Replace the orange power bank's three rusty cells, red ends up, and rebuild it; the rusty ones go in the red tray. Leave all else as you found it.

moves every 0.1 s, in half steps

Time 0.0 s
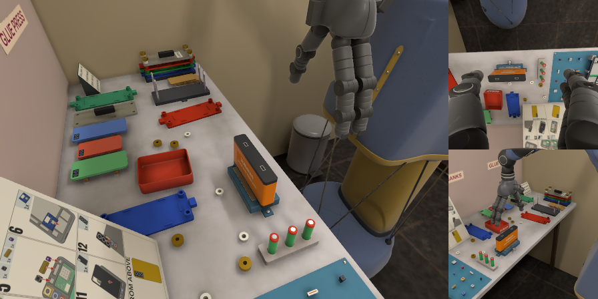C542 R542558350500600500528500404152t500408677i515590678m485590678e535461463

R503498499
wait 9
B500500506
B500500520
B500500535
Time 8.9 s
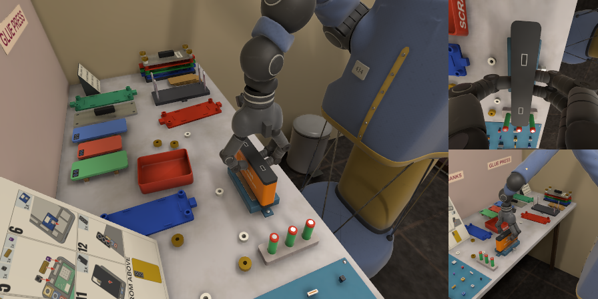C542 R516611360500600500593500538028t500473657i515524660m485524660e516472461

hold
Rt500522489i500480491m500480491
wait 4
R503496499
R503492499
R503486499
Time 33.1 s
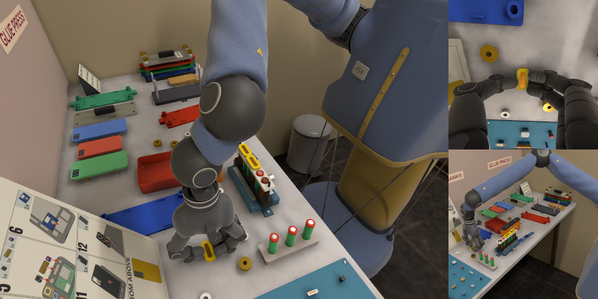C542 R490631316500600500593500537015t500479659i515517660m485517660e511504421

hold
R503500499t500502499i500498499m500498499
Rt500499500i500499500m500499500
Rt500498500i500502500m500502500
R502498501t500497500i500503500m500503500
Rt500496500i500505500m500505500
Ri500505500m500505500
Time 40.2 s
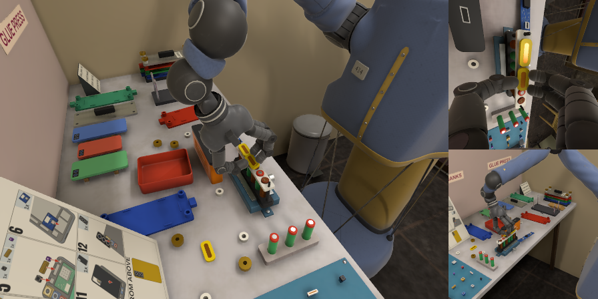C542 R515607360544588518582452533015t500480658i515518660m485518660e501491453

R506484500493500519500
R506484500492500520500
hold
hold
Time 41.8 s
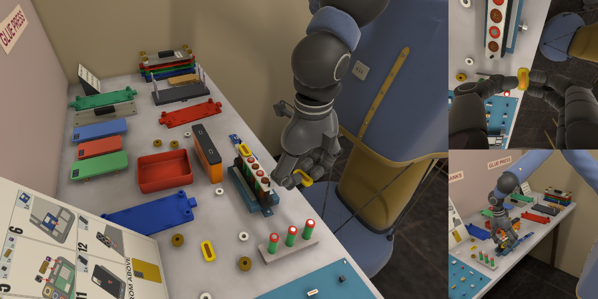C542 R542606342508600505583490555015t500480658i515518660m485518660e516479444

R533604481489486517500t500504499i500496498e499532450
R519604490490490513500e489540457
R508592497494494509500
R503574499
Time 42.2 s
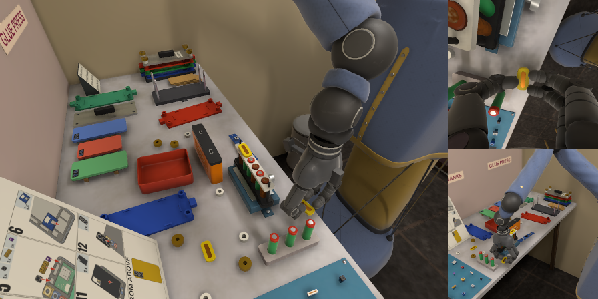C542 R545626339500600501580500560015t500480659i515518660m485518660e516486434

R501548503
R501528503
R502512501
hold
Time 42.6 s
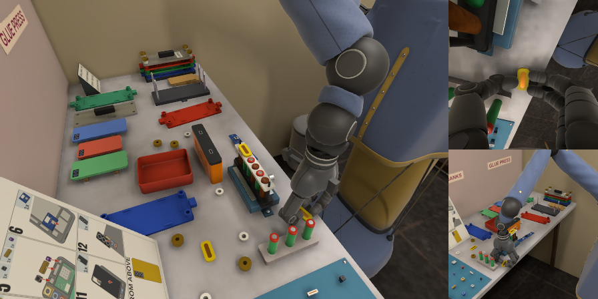C542 R545631339500600500580500560015t500480659i515518660m485518659e514490431

R502502501
hold
Rt500504498i500497499m500497499
Rt500501500i500499500m500499500
R502500501t500499500i500501500m500501500
Rt500498500i500502500m500502500
Rt500496500i500504500m500504500
Rt500496500i500504500m500504500
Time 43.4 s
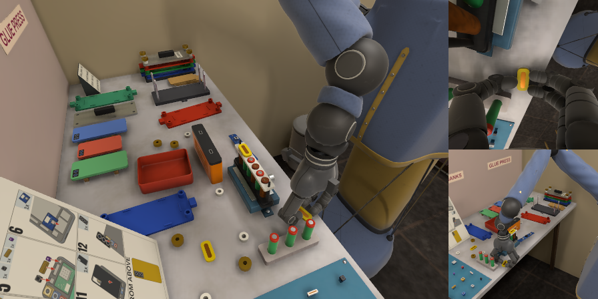C542 R545631340500600500580500560019t500478659i515520660m485520659e514491431

Rt500497500
Ri500502500m500502500
hold
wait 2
R503486499
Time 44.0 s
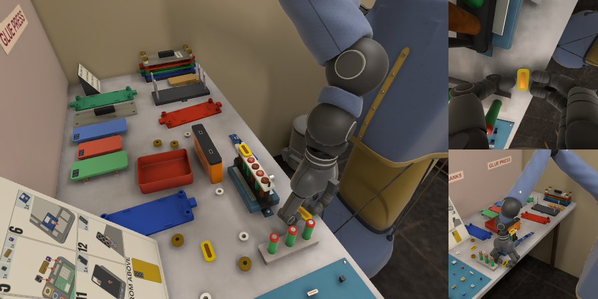C542 R545631340500600500580500560025t500475659i515523660m485523660e514491431

R503472499
R502450501e510472517
R499434502e516464526
R496414505500504500500e516456536
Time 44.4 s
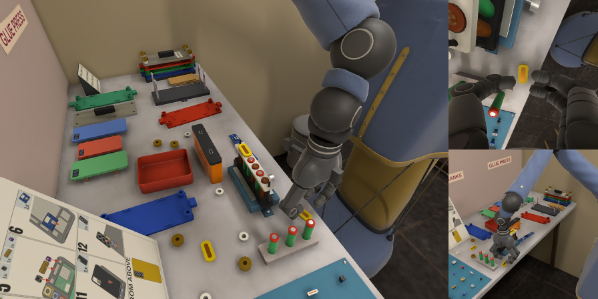C542 R545622340500600500580500560025t500475659i515523660m485523660e516485435

R492404510500508500500e516454545
R481400520500510500500e512452556
R468410532500510500500e506460565
R451424547500512500500e494468573
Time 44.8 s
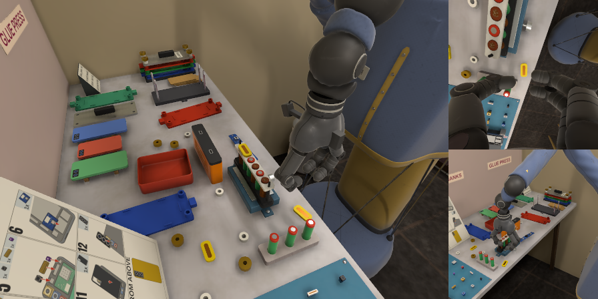C542 R541603344500600499584501555025t500475659i515523660m485523660e519475447

R439446560503512499500e487478576
R432470568503512499500e478488575
R429488570502512501500e473498573
R428502572502512501500e469504572
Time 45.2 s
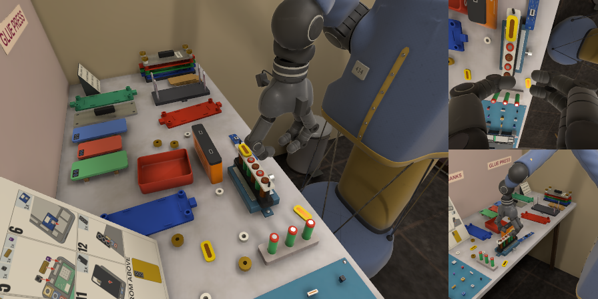C542 R527595357500600500588500547025t500475659i515523660m485523660e515472463

R429510569502512501500e469510567
R442522559502512501500e471514551
R454530544501510503500e474518537
R474530526501508503500e478518517
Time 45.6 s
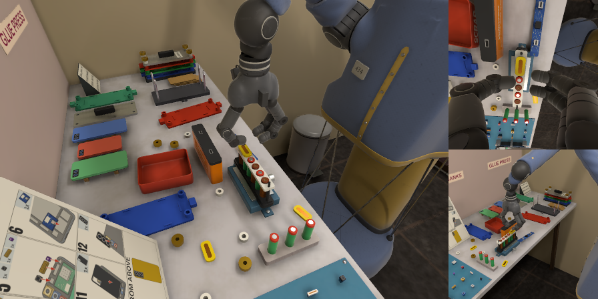C542 R513600370500600500592500540025t500475659i515523660m485523660e509474475

R491524512502506501500e483516504
R499512502e490510498
Re496506499
R503498499
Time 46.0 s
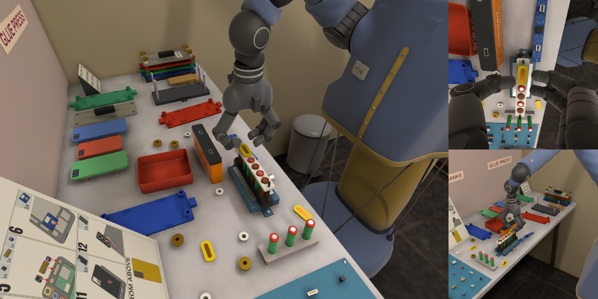C542 R512603372500600500593500537025t500475659i515523660m485523660e507476476

hold
hold
R501510498
R501520498
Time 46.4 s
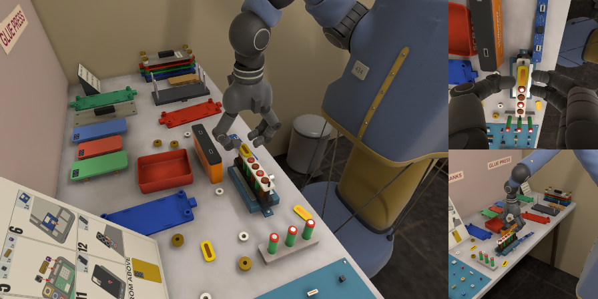C542 R512605372500600500593500537025t500475659i515523660m485523660e507477476

R503526499
R503522499
R504514500
hold
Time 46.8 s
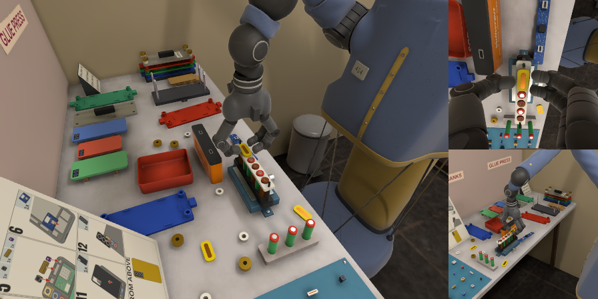C542 R512609372500600500593500538025t500475659i515523660m485523660e504479474

hold
hold
Rt500505500i500496501m500496501
Rt500506500
Ri500495500m500495500
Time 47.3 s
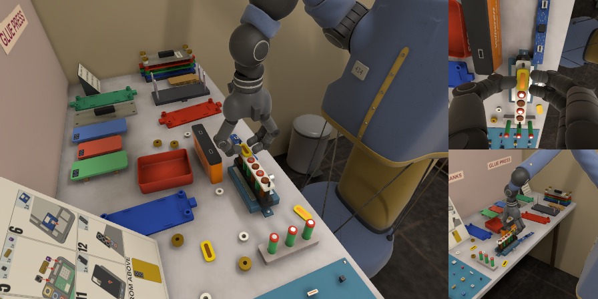C542 R512609372500600500593500538019t500479659i515520660m485520660e504479474

Rt500499499i500499499m500500499
R503498499t500500499i500499499m500499499
Rt500502498i500499499
Rt500503498i500498499m500498499
Rt500503499i500497499m500498499
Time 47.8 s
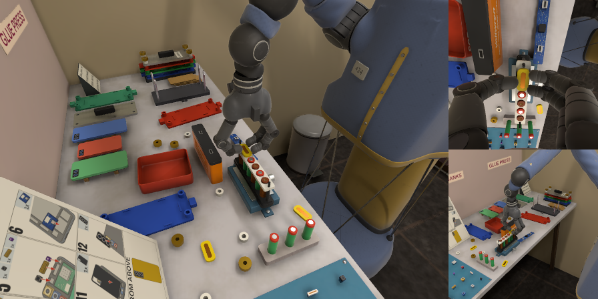C542 R512609372500600500593500538016t500480658i515518659m485518659e504479474

Rt500503499m500497499
Rt500504499i500497499
hold
Ri500497499
Rm500497499
R503498499502500494500t500504498
R501498498503500488500
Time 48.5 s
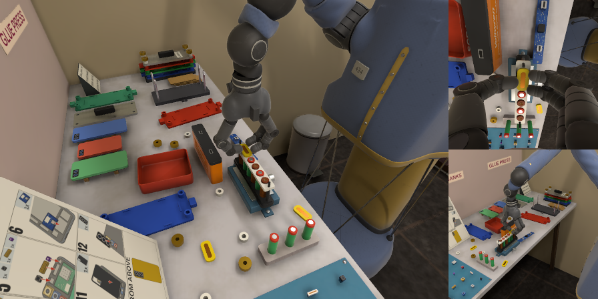C542 R512609372503600501593497537015t500480658i515518659m485518659e504480474

R501498498506500485500
R501498498507500483500e489514489
R499498497507500481500
R499498497508500480500
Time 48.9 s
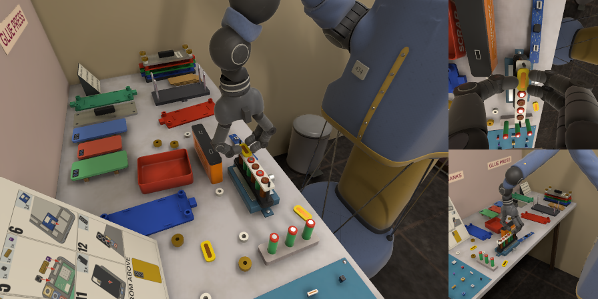C542 R511608371515599506591484537015t500480658i515518660m485518660e502482473

R499498497509500478500
R499498497509500478500
R499498497509500478500
R499498497509500478500
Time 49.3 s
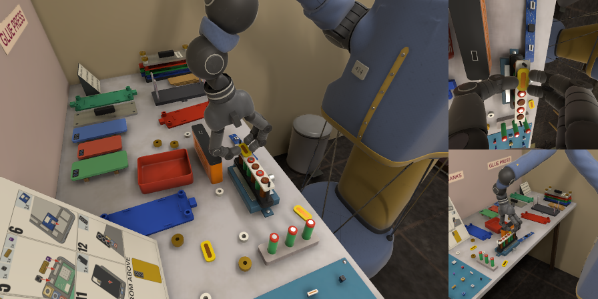C542 R511608371531594512587467535015t500480658i515518660m485518660e499487469

R497498497509500478500
R497496497509500478500
R499496497507500481500
R501494498504500489500
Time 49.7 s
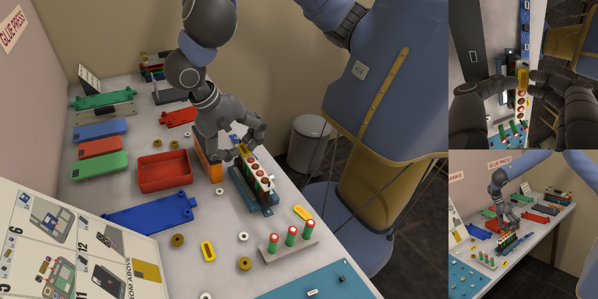C542 R510608371544588517582453533015t500480658i515518660m485518660e498490464

R503492499
R503490499500500504500
R504488500497500514500
R504484500492500520500e512476524
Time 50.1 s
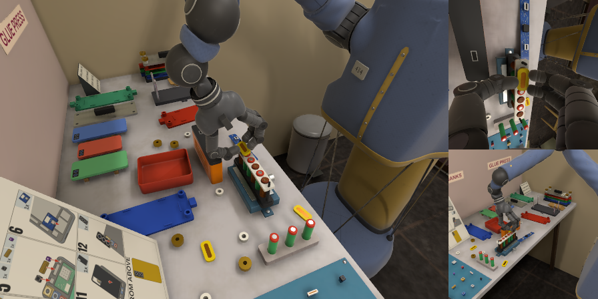C542 R510606371540590516584457534015t500480658i515518660m485518660e499489464

R504488500493500517500
hold
hold
hold
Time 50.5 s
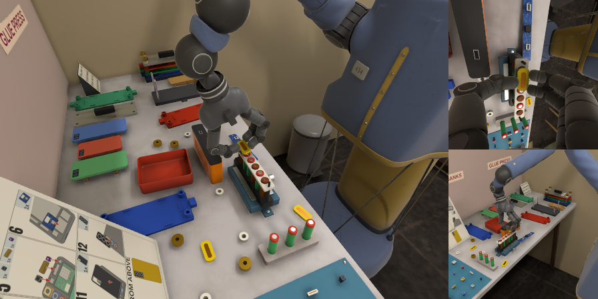C542 R510605371535593514586462535015t500480658i515518660m485518660e501486467

hold
hold
R504496500
hold
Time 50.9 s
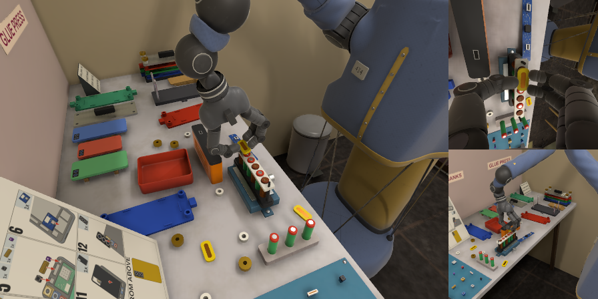C542 R511605371535593514586462535015t500480658i515518660m485518660e501486467

R502492501
R502482501
R500466515499500504500
R496456537496500509500
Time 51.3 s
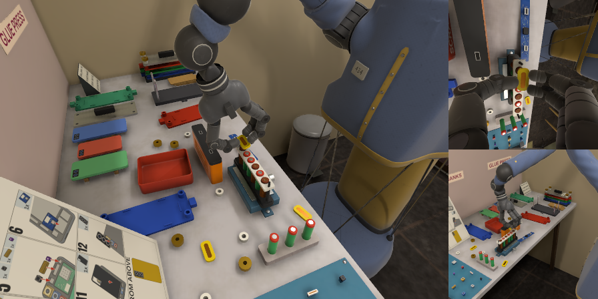C542 R510601373533593513587464535015t500480658i515518660m485518660e502484469

R489456565495500513500
R484466588494500515500
R481480602494500515500e513472608
R480490608496500516500e514476611
